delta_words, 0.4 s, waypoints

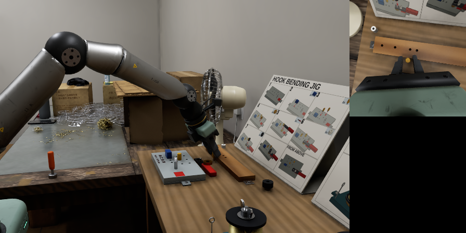R 125 343 1014, 44 87 22, 44 0 -90, 26. Base. Camera 374, 0 21 98, 100 1 0

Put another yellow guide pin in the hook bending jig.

R tipaway 0 close 26 B499500500
